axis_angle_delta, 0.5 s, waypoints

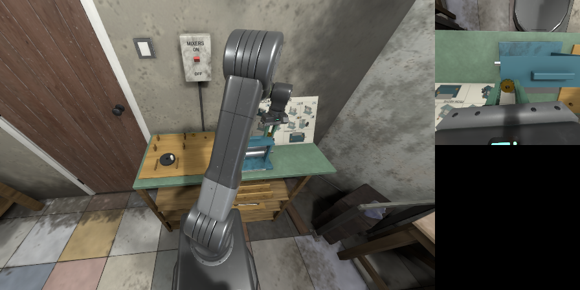R 471 -332 191, 0 0 -100, -10 99 0, 28. Base. Head -5 44. Camera -87 -9 684, 71 -7 -70, -9 -100 0

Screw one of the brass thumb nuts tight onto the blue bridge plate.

position: -0.1 0.0 -0.1; rotation: 0.00 0.00 -1.00 33.7; gripper: 0.0
base: 0.0 0.0 0.0
